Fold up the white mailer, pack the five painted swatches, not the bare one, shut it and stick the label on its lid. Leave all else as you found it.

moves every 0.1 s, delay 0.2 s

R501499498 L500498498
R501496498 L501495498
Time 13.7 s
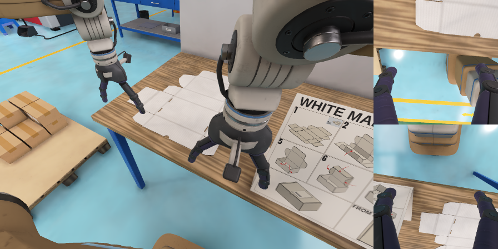C547 R521578290500600500408500538126t500426646i500574647e567502265 L448588354500600500592500462126t500575646i500426647e410511317 E522547

R500489498e498491499 L501488498e502491501
R500480498e498482499 L501480499e502482500
R500475498e498477499 L500475499e503478500
R501477498e498479499 L500476498e503479500
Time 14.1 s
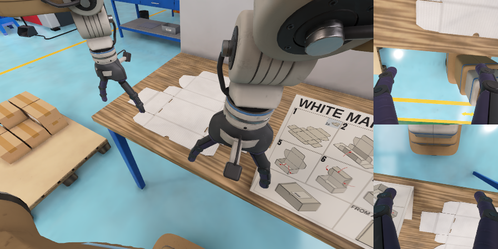C547 R521577290500600500408500539126t500426646i500574647e567503264 L448587354500600500592500462126t500575646i500426647e411512317 E522547

R501481499e499482500 L501480498e503481501
R501488499e499488501 L501488499e502488502
hold
hold
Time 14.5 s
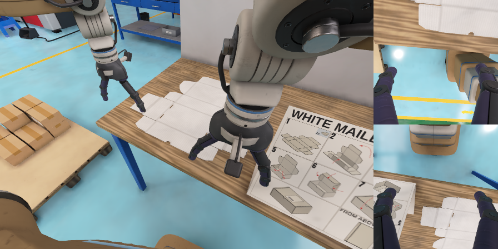C547 R521578291500600500408500539126t500426646i500574647e567502265 L448588355500600500592500462126t500575646i500426647e411511318 E522547

hold
hold
hold
B500502500
B501509498
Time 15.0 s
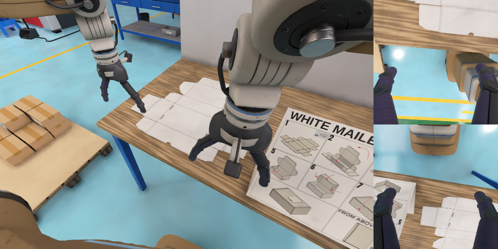C547 R521578291500600500408500538126t500426646i500574647e567502265 L448588355500600500592500462126t500575646i500426647e411511318 E522547

B502518496
B503527495
B505537494
B506545492
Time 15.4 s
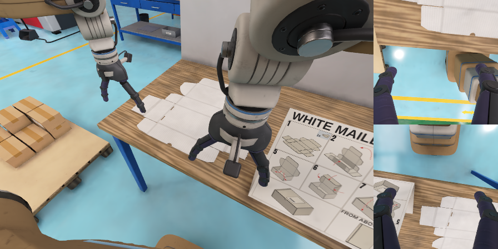C547 R521578291500600500408500538126t500426646i500574647e565502266 L448588355500600500592500462126t500575646i500426647e409511320 E522547

B507552490
B507557489
B508562489
B508567488
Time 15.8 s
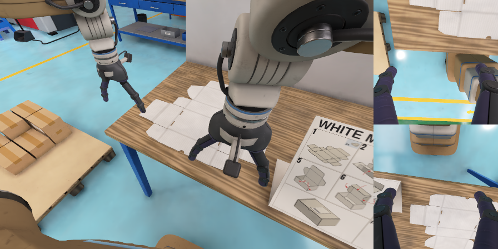C547 R521578291500600500408500538126t500426646i500574647e564502266 L448589355500600500592500462126t500575646i500426647e409511320 E522547

B508568488
B509569488
B509566488
B508564488
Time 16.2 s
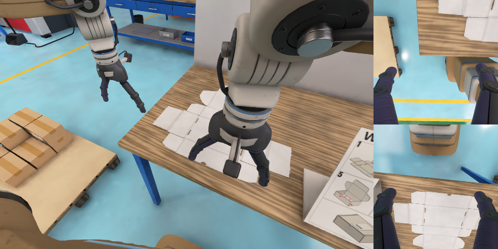C547 R521578291500600500408500538126t500426646i500574647e567502265 L448589355500600500592500462126t500575646i500426647e412511318 E522547

B508560489
B507556489
B506549491
B505541493
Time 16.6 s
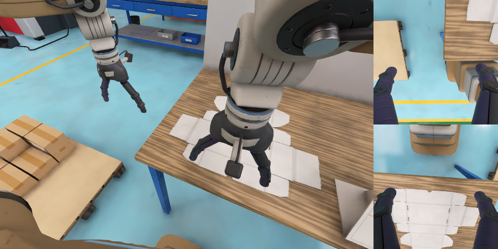C547 R521578291500600500408500539126t500426646i500574647e565502266 L448588355500600500592500462126t500575646i500426647e409511320 E522547

B504534494
B503524496
B502514497
hold
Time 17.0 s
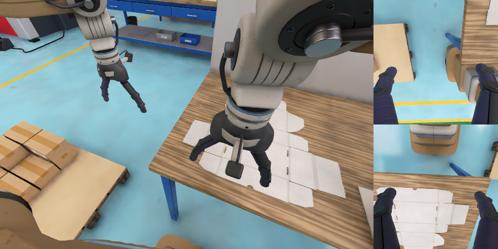C547 R522578290500600500408500539126t500426646i500574647e568502265 L449589355500600500592500462126t500575646i500426647e412511318 E523547

hold
hold
E488506
E462518
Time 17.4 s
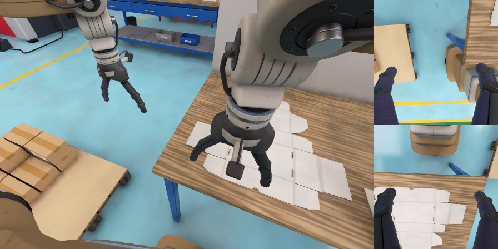C547 R521578291500600500408500539126t500426646i500574647e568502265 L448588355500600500592500462126t500575646i500426647e411511318 E522547

E434532
E418539
E426536
E451524
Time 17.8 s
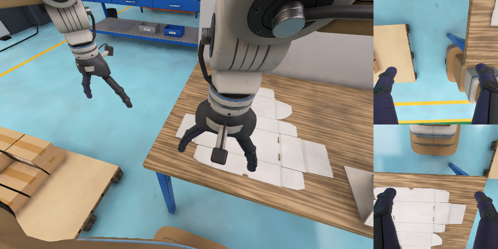C551 R510576294500600500402500522126t500426646i500574647e560501277 L427587345500600500598500478126t500575646i500426647e397509302 E513551

hold
hold
hold
hold
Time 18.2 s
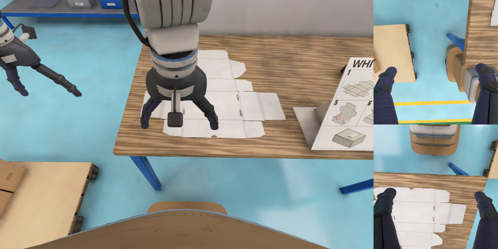C557 R496574296500600500400500501126t500426646i500574647e549499290 L404585329500600500600500499126t500575646i500426647e384507280 E500557

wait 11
R502499500
R504501509502500501500
R509504530505500504500
R521510557510501506500
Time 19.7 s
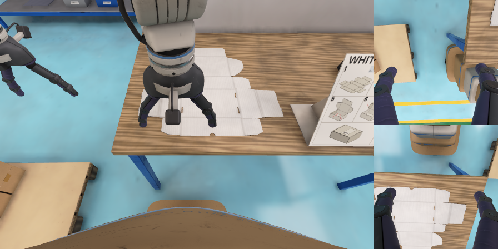C557 R497575300499600502400499500126t500426646i500574647e549499291 L404585328500600500600500500126t500575646i500426647e384507280 E500557

R539518582514502506500
R563527597518503503500e551526521
R588536597521505497500e557533518
R611544586521506490500e560536512
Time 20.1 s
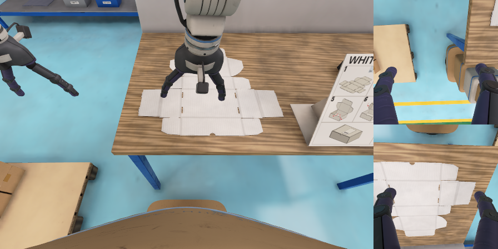C558 R512582331493598519400493502126t500426646i500574647e566506298 L404585328500600500600500500126t500575646i500426647e384507280 E500557

R625547567518506484500e558537505
R625544543514505481500e552534499
R606535521509504482500e540528496
R577524508506503485500
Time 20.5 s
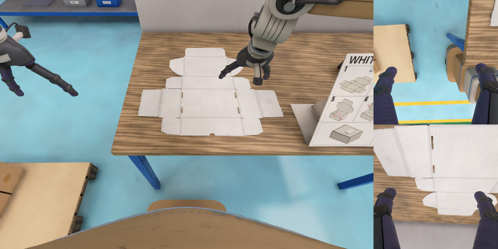C558 R562601361514590541401511510126t500426646i500574647e590520300 L404584328500600500600500500126t500575646i500426647e383507279 E500557

R541512501503502491500
R514503499
hold
hold
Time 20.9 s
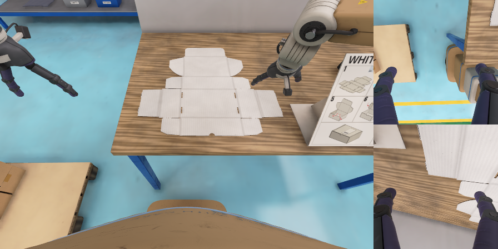C558 R583609364528585544404524513126t500426646i500574647e598525298 L404585328500600500600500500126t500575646i500426647e383507279 E500557

hold
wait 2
R500498497
hold
R500498498
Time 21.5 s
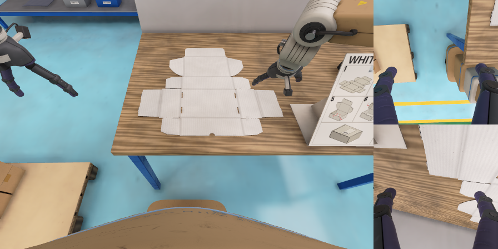C558 R583609364528585545404525513126t500426646i500574647e598525298 L404585328500600500600500500126t500575646i500426647e383507279 E500557

hold
R500498499
hold
L501499499500499500500
L502499500501497500500
L503499503501494501500
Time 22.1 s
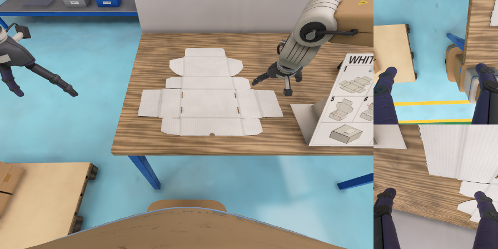C558 R583608364528585545404524513126t500426646i500574647e598525298 L404585328500600500600500501126t500575646i500426647e383507279 E500557

L504500505501490501500
L506501507502486502500
L507502509503482502500
L509503510504479502500
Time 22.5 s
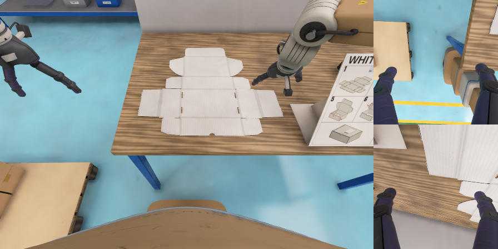C558 R583608364528585545404524513126t500426646i500574647e598525298 L405585331498600502599501515126t500575646i500426647e385508281 E500557

L511504512505476501500e513500511
L512504514505473501500e515500512
L514505516506470500500e516502513
L517506517507468500500e516504513
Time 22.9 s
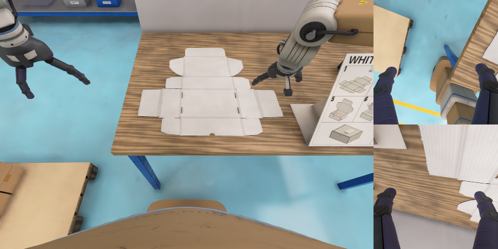C558 R583608364528585545404524513126t500426646i500574647e598525298 L410588338494600507584501554126t500575646i500426647e390508285 E500557

L519506517508466499500e517505514
L521507517509465497500e518506514
L523508517509463496500e519507514
L525509517509461495500e521508514
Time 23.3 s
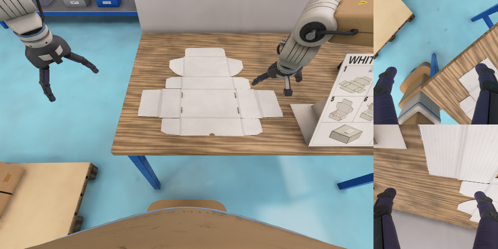C558 R583608364528585545404524513126t500426646i500574647e598525298 L417591345492599514553493585126t500575646i500426647e396510291 E500557

L526509517510462493500e521509514
L528510516510462492500e520510512
L530510514510461491500e522510512
L530510512510462489500e521510511
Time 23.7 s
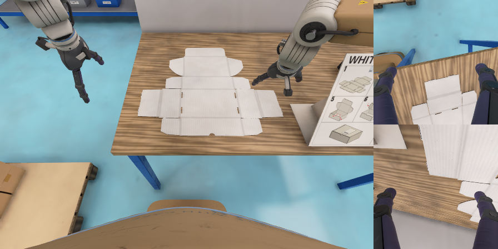C558 R583608363528585545404524513126t500426646i500574647e598525298 L430596354491597523488476596126t500575646i500426647e405513296 E500557

L530510511510463488500e520511510
L530511510509464487500e520511509
L531510509508466487500e520512508
L529509506507468487500e519512507
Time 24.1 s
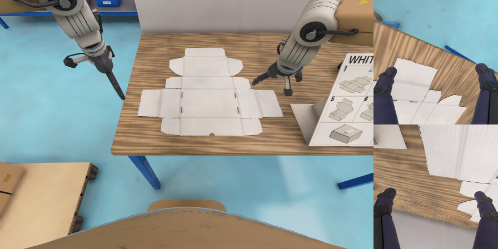C558 R583608363528585545404524513126t500426646i500574647e598525298 L443601360493595531436472571126t500575646i500426647e413517300 E500557

L528508505506470486500e518510506
L526507504506473487500e516510505
L525507503505475487500e515509504
L522507501504477488500e513509503
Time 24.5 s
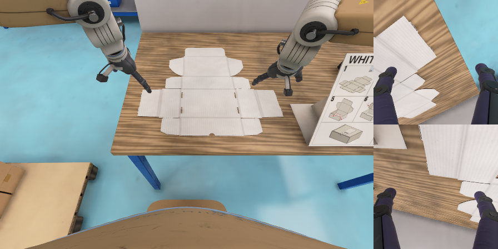C558 R583608363528585545404524513126t500426646i500574647e598525298 L456605363496593536408482535126t500575646i500426647e421521302 E500557

L519505500503481489500e512508503
L516504500503485491500e510506502
L512502500502488493500
L509501499501491495500
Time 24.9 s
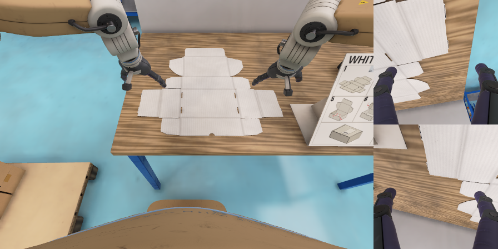C558 R583608363528585545404524513126t500426646i500574647e598525298 L463608363499592539401495510126t500575646i500426647e425523303 E500557

L505500499501495497500
L501500498501498498500
hold
L499499499500500500500
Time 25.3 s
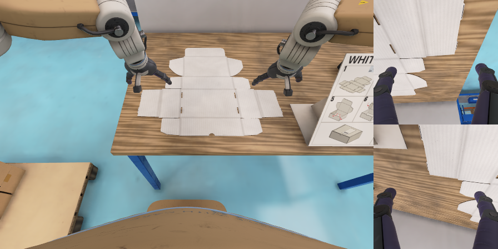C558 R583608363528585545404524513126t500426646i500574647e597525298 L466609364500591541400500501126t500575646i500426647e426525304 E500557

hold
Rt500502500i500498500 Lt500498500i500503500
R500502510502500500500t500512500i500488500 L498500509504500500500t500488500i500512500
R499508527505500500500 L497504524509500500500t500488500i500512500
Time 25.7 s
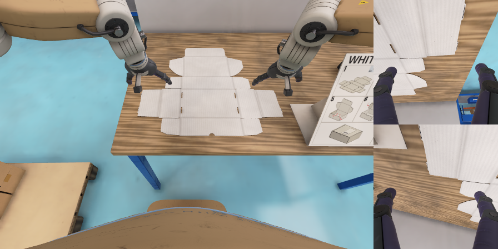C558 R583609364528585545404524513126t500427646i500572647e597525298 L466609364500591541400500501126t500573646i500428647e426525304 E500557

R499516532505500500500t500510499i500489499 L498512530510500500500t500490500i500511500
R499524530t500507499i500490499 L499521529507500500500t500493500i500511500
R499529525502500500500t500506500i500489500 L499528524504500500500t500494500i500511500
R499532520t500506500i500488500 L500532520t500495500i500511500
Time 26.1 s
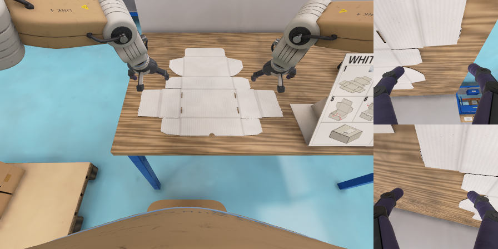C558 R583616376528583548404524515102t500440646i500558647e590533301 L465614376500587550400500500102t500560646i500442647e430532305 E500557

R499523513t500506500i500487498 L500524513t500494500i500511500
R499509505t500507500i500488494 L500509505t500493500i500511500
R499500499t500508500i500487487 Lt500492500i500511500
Rt500508499i500488486 Lt500492500i500512500
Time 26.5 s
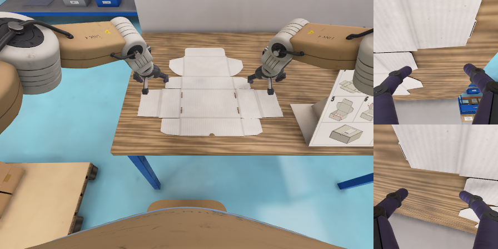C558 R583626382528583549404523515078t500448646i500542644e582542303 L465624382500586551400500501081t500552646i500455647e437541304 E500557

Rt500508496i500496493 Lt500492500i500511500
Rt500508493i500497496 Lt500492500i500505500
Rt500509489 L498498497t500492500i500504500
R499498497t500510489i500500499 L498497496t500489500
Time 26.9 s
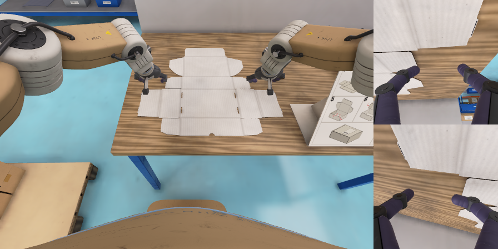C558 R583626383528582549404523515057t500459642i500532632e583542303 L465624382500586552400500501059t500542646i500467647e437541304 E500557

Rt500510497i500493497 L498497496t500496499i500509498
Rt500499500i500500499 Lt500498500i500501500
Rt500499497 Lt500498500i500499500
Rt500500496i500501500 Lt500497500
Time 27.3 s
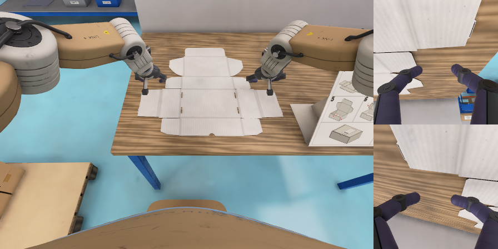C558 R583626382528582549404523515043t500469635i500528630e583542303 L465624382500586552400500501046t500535646i500472646e436540304 E500557

Rt500498501i500501501 L499499498
R500505500t500501500 L499505500
R500513503t500501498 L500514503
R500517502t500502497 L501518502
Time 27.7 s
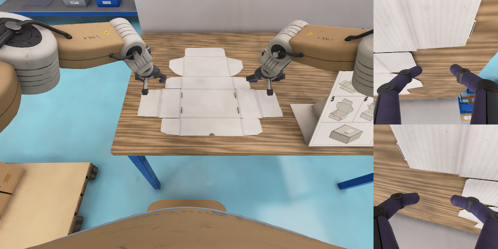C558 R583627383528582549404523515047t500466633i500530631e582543303 L465625382500586552400500500046t500532646i500469647e437542304 E500557

R500516500 L500517499
R501510498 L499510497
hold
Ri500501500
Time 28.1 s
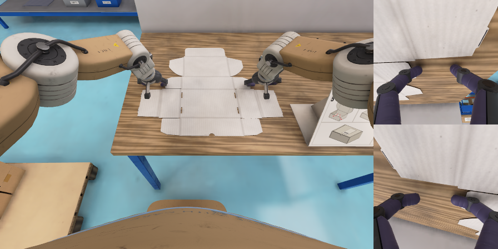C558 R583633385528582550404523515045t500468630i500530630e577549303 L465631384500585552400500501045t500532646i500470646e441548303 E500557

R500501497 Li500499501
Ri500502501
R499500494 L500503494
R496500491i500503501 L502502490i500498501
R495499489 L504500487t500499500
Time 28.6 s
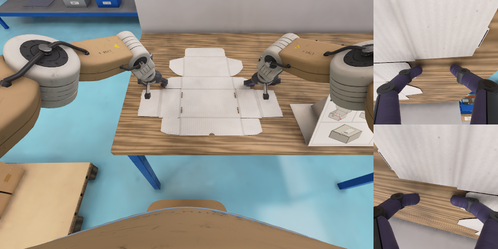C558 R583633384527582550404523516045t500468630i500529630e578549303 L466631384500585552400500500045t500532646i500470646e441548303 E500557

R494499487i500503502 L504499486
R490499479498499499500i500503502 L497499480497500500500i500496501
R484499469495499499500e504491501 L488499470495500500500
R482499463494500499500i500505502e502490501 L482499464494500500500
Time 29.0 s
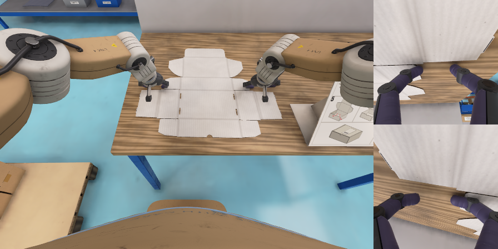C558 R580633379527583549404523515044t500468630i500529630e582546303 L466631378500586551400500500044t500531646i500471646e436545304 E500557

R481500463494500499500 L480500462493500500500i500497501
R482500464493500500500 L481500464493500500500
R482501463493500500500i500505501 L482500464493501501500e475492497
R482501463493500499500 L481500463493501501500e476492496
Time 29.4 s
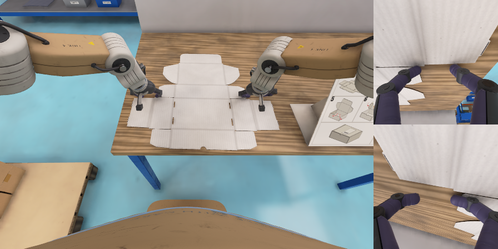C558 R572633365527586542404524513045t500468630i500530630e585542303 L459631364500590544400500500047t500531646i500468647e421540304 E500557

R482500464493500499500 L481500464493500501500i500499500e479494496
R481501463493500499500i500505502 L481501463493500500500e480495495
R482501464493500499500e489498502 L482501464493500500500
R482501463493500499500i500506503e484492503 L481501464493500501500i500500501
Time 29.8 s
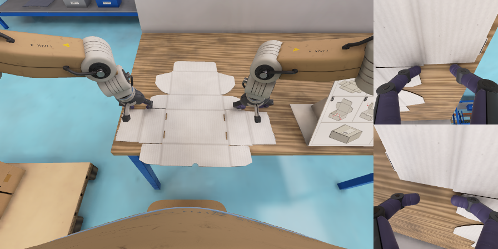C558 R565633349527590535404525511045t500468630i500530630e584541303 L451631349501593536400500500047t500531646i500468647e410536302 E500557

R482501464494500499500e482490503 L481501464493500501500t500501500
R489501475495500499500e486493502 L487501475
L494501488
Ri500506503
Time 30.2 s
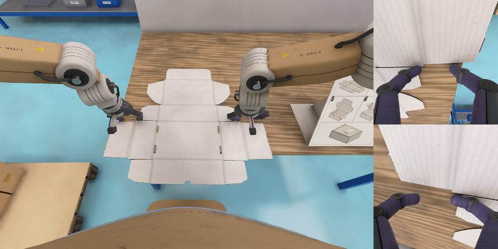C557 R558633337527592528404526509045t500468630i500530630e579537304 L445631336501596529400501500047t500531646i500468647e402535299 E500557

Ri500507503
L499501497i500501500
R501498499500498505500 L499496498498501501500
R501492500500496512500i500507504 L498489500497501501500
